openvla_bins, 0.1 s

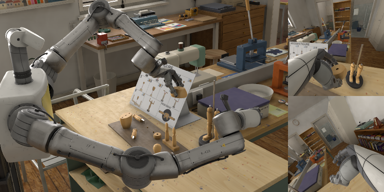R 383 66 1436, 2 -1 100, 100 -5 -2, 39, tips 14 23 134, 26 78 136, 7 78 135, -11 43 71. L 152 -21 1673, 49 86 16, -41 39 -82, 40, tips 14 -24 134, 25 -80 135, 6 -80 135, -11 -47 60. Base. Camera 939, -5 -91 -40

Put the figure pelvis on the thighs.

128 128 128 128 128 128 95 128 128 128 128 128 128 128 128 128 128 128 128 141 119 123 128 140 134 63 128 128 128 128 128 128 128 128 128 128 128 128 128 128 128
